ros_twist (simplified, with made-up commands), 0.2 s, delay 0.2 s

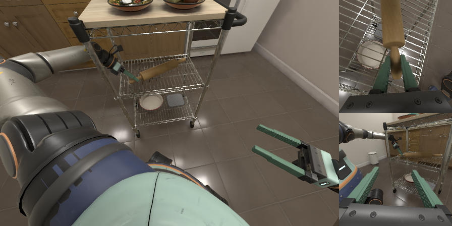R 341 -105 727, 5 100 -7, 98 -6 -18, 80. L 439 509 593, 46 -39 -80, -36 -90 24, 23. Camera 99 40 1029, 47 32 -83, 56 -83 0

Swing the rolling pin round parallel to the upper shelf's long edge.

right_twist: {linear: {x: 0.000, y: 0.000, z: 0.000}, angular: {x: 0.00, y: 0.00, z: 0.00}}
right_gripper: {position: 0.080}
left_twist: {linear: {x: -0.032, y: -0.011, z: -0.004}, angular: {x: 0.00, y: 0.00, z: -0.41}}
left_gripper: {position: 0.000}
